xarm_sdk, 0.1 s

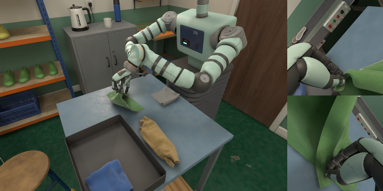R 556 -39 14, 4 0 -100, 98 18 4, 0, tips 13 34 104, 18 46 105, 4 46 105. L 632 73 134, 7 -1 -100, -99 7 -7, 0, tips 10 -32 105, 14 -45 106, 3 -42 105. Base. Camera 858 672 576, -41 -68 -60, -85 52 -1
right.set_servo_cartesian([556.0, -38.7, 13.6, 177.8, 0.1, 100.1])
right.set_gripper_position(0)
right.move_thumb(13.0, 34.2, 104.2)
right.move_index(17.7, 45.6, 104.9)
right.move_middle(3.7, 45.5, 105.0)
left.set_servo_cartesian([632.3, 73.4, 134.4, -175.9, -0.3, -94.1])
left.set_gripper_position(0)
left.move_thumb(10.5, -31.9, 105.3)
left.move_index(14.0, -44.5, 105.9)
left.move_middle(3.1, -42.0, 104.8)
base.move(0.0, 0.0, 0.0)

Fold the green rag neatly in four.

right.set_servo_cartesian([557.7, -37.7, 11.9, 177.8, 0.1, 100.1])
right.set_gripper_position(3)
right.move_thumb(13.0, 38.3, 104.2)
right.move_index(17.7, 41.5, 105.0)
right.move_middle(3.7, 41.0, 105.1)
left.set_servo_cartesian([632.8, 73.3, 134.1, -175.9, -0.3, -94.1])
left.move_thumb(14.6, -52.4, 97.6)
left.move_index(16.4, -30.4, 100.3)
left.move_middle(3.7, -37.1, 102.1)
base.move(-0.1, 0.0, 0.0)
